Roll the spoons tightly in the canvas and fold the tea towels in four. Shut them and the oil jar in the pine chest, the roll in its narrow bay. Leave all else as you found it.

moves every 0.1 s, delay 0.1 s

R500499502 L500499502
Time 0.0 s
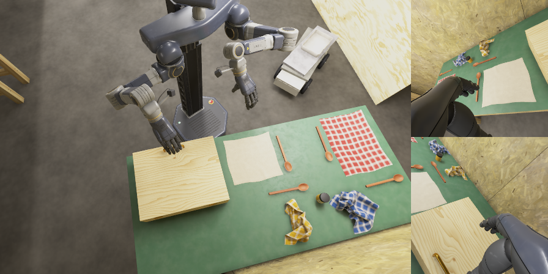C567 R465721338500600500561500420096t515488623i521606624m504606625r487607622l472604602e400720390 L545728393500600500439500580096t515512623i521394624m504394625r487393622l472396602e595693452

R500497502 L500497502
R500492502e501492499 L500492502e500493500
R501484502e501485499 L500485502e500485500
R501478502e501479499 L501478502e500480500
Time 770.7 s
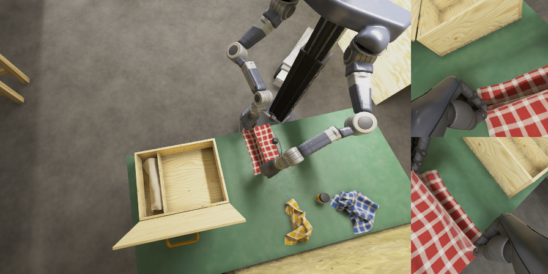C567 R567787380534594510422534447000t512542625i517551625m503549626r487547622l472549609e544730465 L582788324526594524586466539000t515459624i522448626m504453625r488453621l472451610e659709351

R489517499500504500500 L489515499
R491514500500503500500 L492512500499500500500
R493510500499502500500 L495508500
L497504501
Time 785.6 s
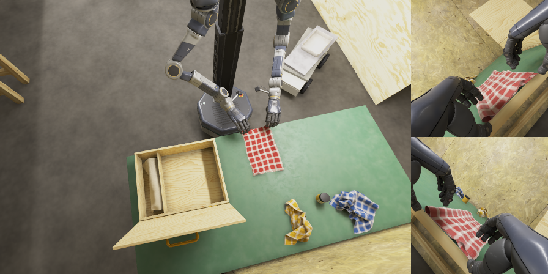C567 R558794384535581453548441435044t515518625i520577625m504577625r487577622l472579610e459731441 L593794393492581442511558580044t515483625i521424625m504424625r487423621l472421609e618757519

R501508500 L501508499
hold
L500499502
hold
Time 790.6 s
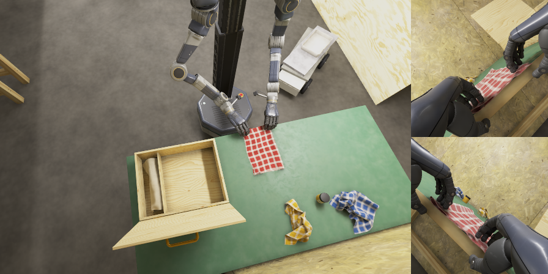C567 R560803384538577449546436438035t515525624i521574625m504576625r487571622l472573610e465737443 L593802392491577437509564576032t515474624i521428625m504427625r488431622l472429609e610759518

R500499503498500499500t500502500i500498500m500499500r500498500l500499500 L499499503498500500500t501492498i500505499m500503499
R500499503498500499500t500508499i500495500m500498500l500499500 L499499503498500500500t500499500i499500500m500501500
R500499503498500498500t500502500i500495500m500495500r500498500l500498500 L499499503498500501500t500495499i500503500m500502500r500501500
Ri500495500l500498500 L499499503497500501500t499503502i500501501m500502501
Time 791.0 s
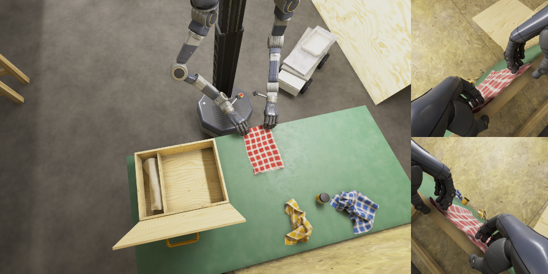C567 R560802385540574446544433440026t515530623i521570625m504572625r487569622l472571609e465738444 L592802393491575434509566574026t515471624i521430625m504429625r488433622l472431609e609759519

R500499502499500499500t500498501i500495500m500495500r500497500l500497500 Lt500501501i500504500m500505500r500502500l500502500
R501499503498500499500t500499500i500498499m500499499r500496500l500496500 L499499502498500500500i500504500m500505500r500501500
R500500503498500499500t500506499i500496499m500498499r500496500l500496500 L499499503498500500500t500495499m500502499r500503500l500504500
R500500502t500501500i500498500m500496500r500499500l500499500 Lt500499500m500503500r500501500l500500501
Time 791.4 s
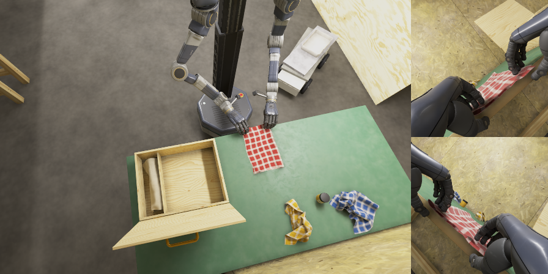C567 R560802385541572445543431442025t515528624i521568625m504569625r487565622l472567609e466738444 L592802393491573432509569572024t515472624i521433625m504433626r488434622l472433609e609759519

Rt500505499i500496500m500498500r500498500l500498500 Lt500494498i500503499m500502499r500504500l500503500
Rt501511497i499492498m500496499r500498500l500498500 Lt500502500i500502500m500502500r500499500l500499500
Rt500498501i500498500m500497500r500501500l500502500 Lm500502500
Lm500502500
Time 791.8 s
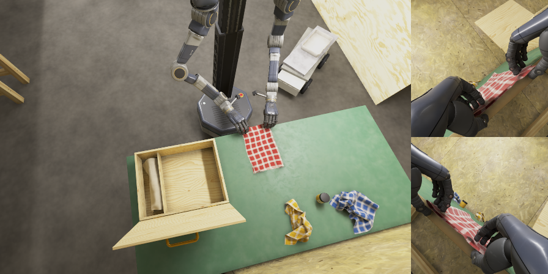C567 R560802385542572444543430442015t516536622i521565625m504567625r487563622l472565609e466738444 L592802393491572431509569572020t515468623i521434625m504434625r488436622l472434609e609759520

R500501501500500500500 Li500502500
Rr500501500
Rt500501500i500498500r500497500l500496500 L500500501499500500500r500503500l500503500
R501500501499500500500t500501500m500496499r500499500l500499500 Lt500495499i500504499m500503499r500506500l500506500
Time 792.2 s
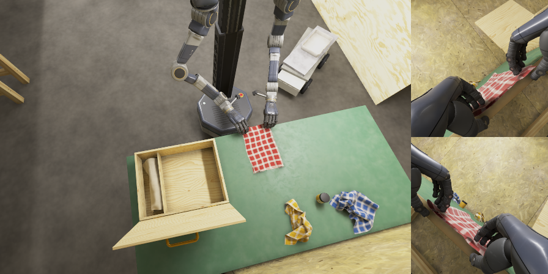C567 R560802385542572444542430442022t515529625i521566626m504567626r487565622l472567609e466738444 L592802393491572431509570571021t515471624i521435626m504435626r488435622l472434609e609759520

R501500501499500499500t500503500i500496500m500495500r500497500l500497500 L499500501498500500500t500497501i500504500m500504500r500503500l500502500
R501500502498500499500t500506499i500496499m500497499r500495500l500495500 L499500502498500500500t500497499i500504499m500502499r500504500l500503500
R500499503498500499500t500503500i500495500m500495500r500497500l500497500 L499499502498500500500t501492498i500507498m500504499r500503500l500503500
R500499503498500499500t500504499i500496499m500497499r500495500l500495500 L499499503498500500500t500498499i500503499m500502499r500504500
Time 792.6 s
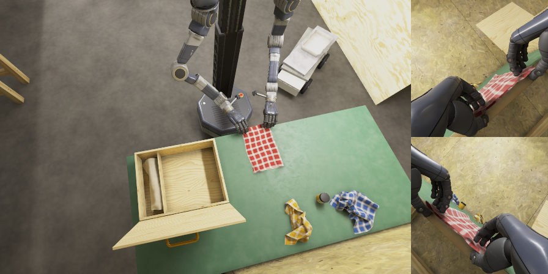C567 R560801386543569442541428444015t515534624i521563626m504564626r487560622l472562609e466739444 L592801393491570429509572569014t515466623i521438625m504437625r488441622l472438609e609759520

R500500503498500498500t501511497i499492498m500495499 L499499503497500500500t500492498i500506498m500503499l501503500
R501500503t502519493i499488496m500493497r500496500l500496500 Lt501487496i499509498m500504499
R501500503499499499500t502518493i499488496 L499499502498500501500t502484495i499510497m501505499
R500500502r500498500l500498500 Li499510497
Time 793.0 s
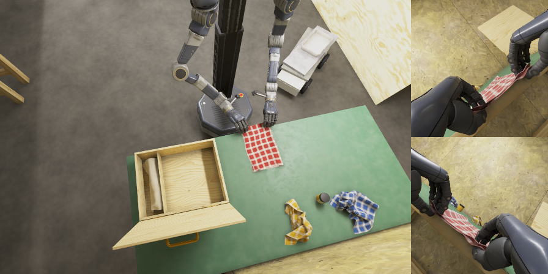C567 R560801386544567440540426446003t516542622i521561625m504560625r487557622l472559609e467739444 L591801394490567427509574567003t516458621i521440625m504440624r488443622l473441609e610759520

Lt501490496i500511497m500504499r500501500l500501500
Rm500496498r500499500 Lt501490496m500504499r500502500l500502500
Rl500499500
Rm500495499 Lt501491496r500502500l500502500
Ri500487496r500499500 Lt501489496i499512496m500504499r500502500
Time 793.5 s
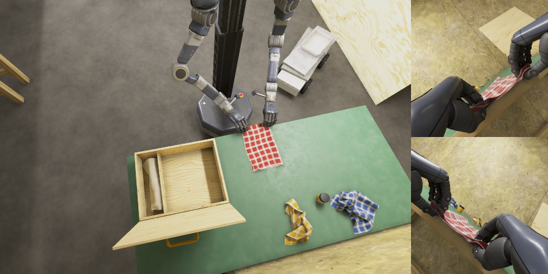C567 R560801386545566440540425447002t516543622i521561625m504559624r487555622l472557609e467739444 L591800394490566426508575566000t516456621i521440625m504442624r488445622l473443609e610759520

Rt501512495 Lt501489495
Rt501513495l500499500 Lt501488495i499513496m500505498l500501500
Rr500499500 Lr500501500
Rm501495498
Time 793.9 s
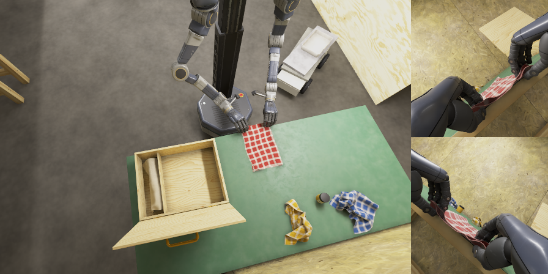C567 R560800386545566440540425447001t516543622i521561626m504559625r487555622l472556609e466739444 L591800394490566426508575566000t516456622i521440626m504442625r488447622l473445609e610759520

Ri499486496r500498500l500499500 Li500514495l500501500
hold
Rt501513495m500494498
Ri499486495
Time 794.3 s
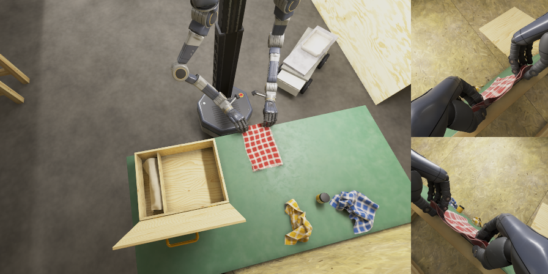C567 R560800386545566440540425447001t517543622i521560626m505559625r487554622l472555609e466739444 L591800394490566426508575566000t517456622i522441626m504442625r488447622l472446609e610759520

R500499501501500501500t501514494l500499500 L500499501501500499500
R501493501503501502500i499485495r500498499 L500493501502501499500e510498502
R501484500505502503500m500494498 L500484501504503499500e518497503
R500474498507502504500t501514494 L500474500507504499500m500505498e523496502
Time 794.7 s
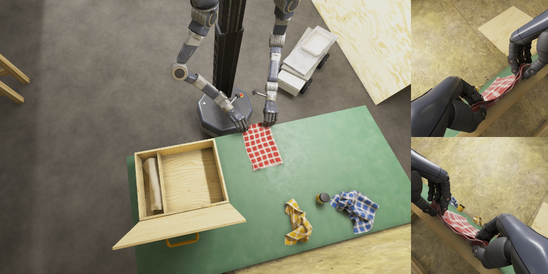C567 R560799386543569442540428444000t517544622i522558626m504558625r487553622l472554609e465739445 L591799394490568428510573568000t517456622i522442625m504442625r488447622l472446609e612758520

R501468496509502504500 L501468498509504499500
R502466494510502505500t501515494m500494498r500499500l500499500e488484492 L501467496510504500500
R503467493511501506500e493476479 L502468494511503502500t501487495
R503468492512501506500e497468469 L503468492512502502500
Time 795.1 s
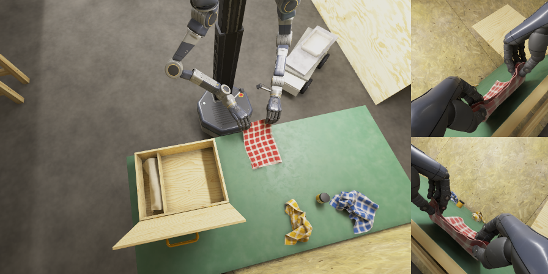C567 R561784384535581453544441432000t516543623i522558626m504557626r487552621l472554609e459731442 L592784392485579441514561578000t517456622i522442625m504443625r488447622l472446609e625756517

R503469491511502505500i498486495m501494497e501462465 L502468491511500501500r500501500
R503470492509501504500t501516493e504460467 L501468491510497500500
R502470492508501503500r500499500e505458470 L501469491509495499500
R502469491507501503500e507456473 L502470492509494499500m501506498
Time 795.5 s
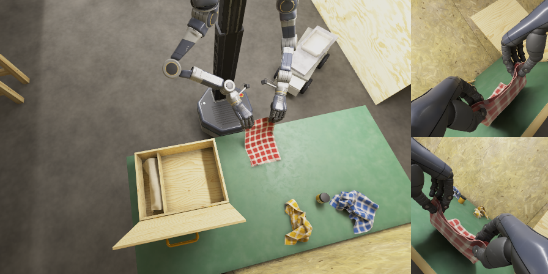C567 R562773381530588463546453425000t516543623i520558626m504557625r487551621l472553609e459719431 L592773389485587452512549586000t517456622i522442626m504443625r488448622l472446609e628755510

R503469491507501503500e509454476 L503470491509493499500l500501500
R503470490508501503500 L503470490509493499500
R504470490507500503500 L502469490508494500500t501486494
R503470491506500502500 L502469490506496500500
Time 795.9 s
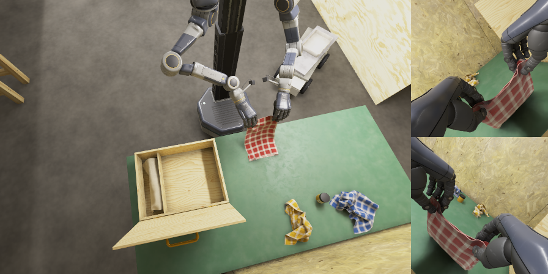C567 R563758376525593474548465420000t516543623i520558626m504557625r487550621l472553609e463694419 L594758384491593465503535593000t517456622i522442626m504443625r488448622l472447609e634750491

R502470491505500502500e510455492 L502470490505498500500e518477464
R502470491505500501500e511455495 L502470491505500501500
R503470490504501501500 L503469491504500501500
R503470490504501501500 L503470491504500501500
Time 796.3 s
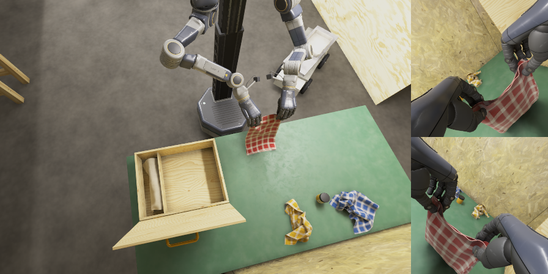C567 R564747372523595480548471417000t516543623i520558626m504557625r487550621l472553609e466679417 L594747380490595471501529596000t517456622i522442626m505443625r488448622l472447609e639742480

R503470490504500501500 L503471490504500501500
R503470490504500501500l500499500e510467504 L503470490504500501500
R502473492504500501500e505482503 L502473491504500501500
R502478494503500501500e500497501 L502478494
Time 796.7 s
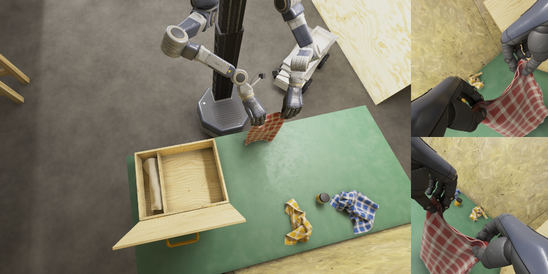C567 R565734367521597485548477416000t516543623i520558626m504557625r487550621l472553609e470664418 L596734376489597477501523597000t517456622i522442626m505443625r488448622l472447609e642732468

R501486496502500500500e500504499 L501486497501500500500
Re500504499 L500494499501500500500
R499499501
hold
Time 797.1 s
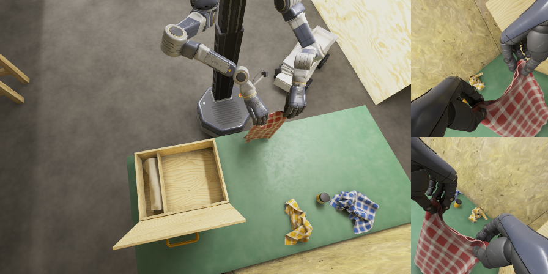C567 R566729366521597488548479415000t516543623i520558626m504557625r487550621l472552609e470663418 L596729374488597480501521598000t517456622i522442626m505443625r488448622l472447609e643727463

hold
hold
hold
R499500502
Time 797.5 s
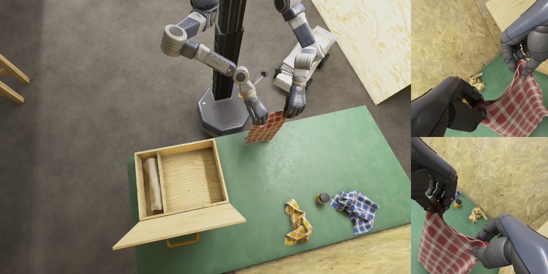C567 R566729366521597488548479415000t516543623i520558626m504557625r487550621l472552609e470663419 L596729374488597479501521598000t517456622i522442626m505443625r488448622l472447609e643727463

hold
hold
hold
hold
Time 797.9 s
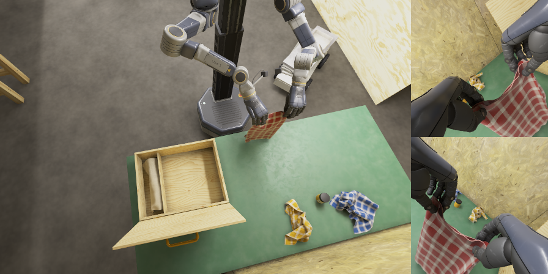C567 R566729366521597488548479415000t516543623i520558626m504557625r487550621l472552609e470663419 L596729374488597479501521598000t517456622i522442626m505443625r488448622l472447609e643727463

hold
hold
hold
hold
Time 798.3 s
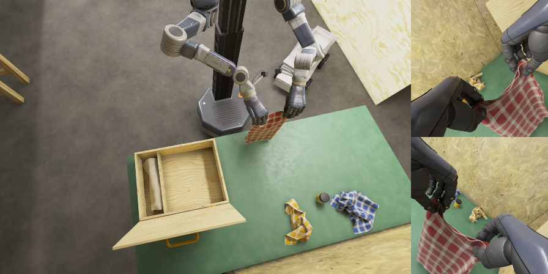C567 R566729366521597488548479415000t516543623i520558626m504557625r487550621l472552609e470663419 L596729374488597479501521598000t517456622i522442626m505443625r488448622l472447609e643727463

hold
hold
hold
R500498502 L500497501
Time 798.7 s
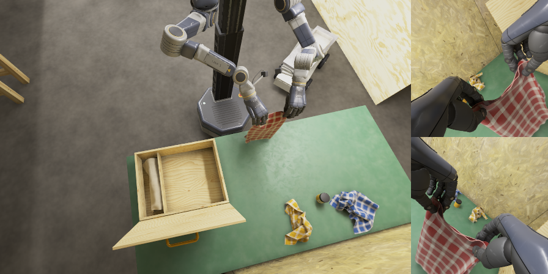C567 R566729366521597488548479415000t516543623i520558626m504557625r487550621l472552609e470663419 L596729374488597479501521598000t517456622i522442626m505443625r488448622l472447609e643727463

R500492502e502493499 L500491501e501491500
R500484501e502485498 L500484502e501483500
R500477501e502480499 L500477502e500478499
R500473502e501478500 L500473502e500476497
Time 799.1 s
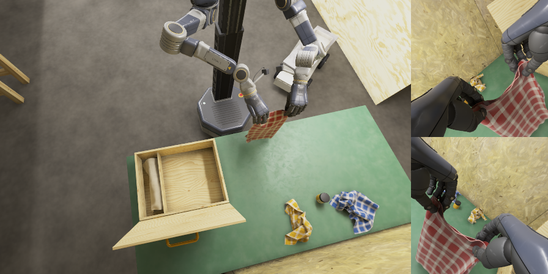C567 R566723366521597488548479415000t516543623i520558626m504557625r487550621l472552609e470657419 L596723374488597479501521598000t517456622i522442626m505443625r488448622l472447609e643721463

R500475502e501479500 L500475501e500477498
R500478502e502480499 L500478501e500479499
R500480501e502481499 L500480501e499480499
R500481501e502482499 L500481501e499480500
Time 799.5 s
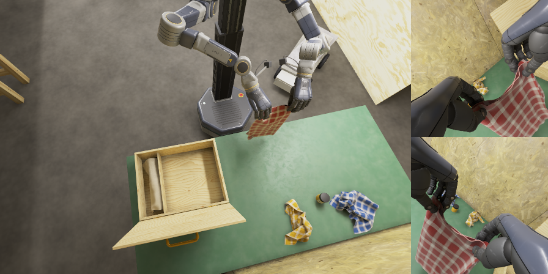C567 R566714366521597488548479415000t516543623i520558626m504557625r487550621l472552609e470650419 L596714374488597479501521598000t517456622i522442626m505443625r488448622l472447609e643713463

R500479501e502481499 L500480502e500479500
R500479502e502481499 L500479502e500479500
R500479502e502481499 L500479502e499480500
R500483502e502483498 L500483501e499482501
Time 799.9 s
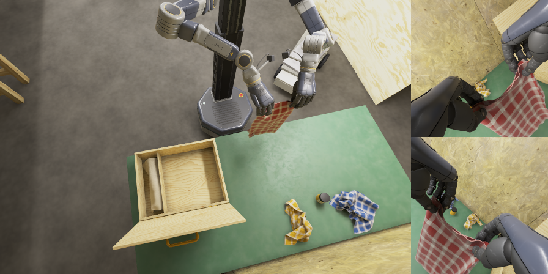C567 R566704366521597488548479415000t516543623i520558626m504557625r487550621l472552609e470638419 L596704374488597479501521598000t517456622i522442626m505443625r488448622l472447609e643702463

R500490501e502489497 L500490501e499487502
Re502497498
hold
hold
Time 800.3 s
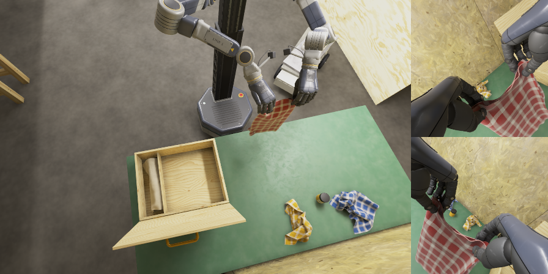C567 R566702366521597488548479415000t516543623i520558626m504557625r487550621l472552609e470636418 L596702374488597479501521598000t517456622i522442626m505443625r488448622l472447609e643699464

hold
R499499502
hold
Re499508498
